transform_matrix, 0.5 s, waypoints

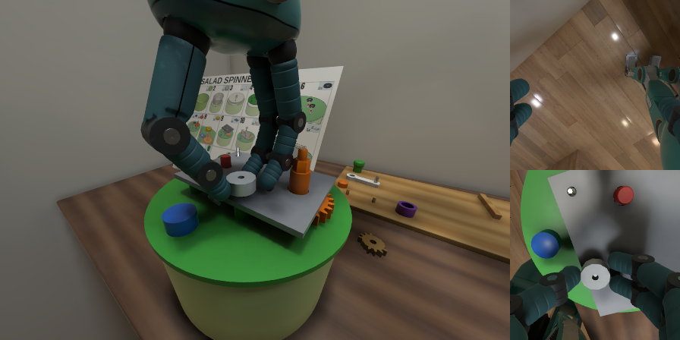R 323 -41 155, -1 0 -100, 46 -89 -1, 23, tips 0 -20 145, 12 19 146, -12 20 146. L 233 419 302, 1 0 -100, -1 -100 0, 112, tips 0 65 146, 12 -64 147, -12 -64 147. Base. Head -14 24. Camera 198 -22 216, 89 -22 -41, -24 -97 0
right matrix: 0.887 0.462 -0.007 0.323 0.462 -0.887 0.004 -0.041 -0.005 -0.006 -1.000 0.155; gripper: 0.023; thumb: 0.000 -0.020 0.145; index: 0.012 0.019 0.146; middle: -0.012 0.020 0.146
left matrix: 1.000 -0.008 0.014 0.233 -0.008 -1.000 0.004 0.419 0.014 -0.004 -1.000 0.302; gripper: 0.112; thumb: 0.000 0.065 0.146; index: 0.012 -0.064 0.147; middle: -0.012 -0.064 0.147
base: 0.000 0.000 0.000
head: -0.244 0.421

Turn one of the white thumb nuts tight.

right matrix: 0.538 0.843 -0.007 0.322 0.843 -0.538 0.000 -0.037 -0.004 -0.006 -1.000 0.168; gripper: 0.024; thumb: 0.000 -0.021 0.145
left thumb: 0.000 0.066 0.146; middle: -0.012 -0.065 0.147
